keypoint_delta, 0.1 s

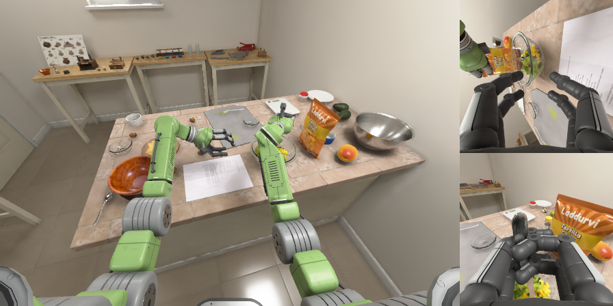R 251 428 648, 50 25 83, 87 -10 -49, 0, tips 19 16 125, 18 -16 90, -18 -17 92, -18 14 118. L -11 500 544, 83 53 18, -52 85 -11, 42, tips 19 29 147, 18 -29 147, -18 -29 147, -18 29 147. Base. Head 0 45. Camera 650, 0 70 71, 100 0 0

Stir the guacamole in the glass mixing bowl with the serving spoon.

R490460503521496489519497486t500513487i500492498m500494499r500507492 L499501501503496501498503500t500499500i500500500m500500500r500500500 B500500500
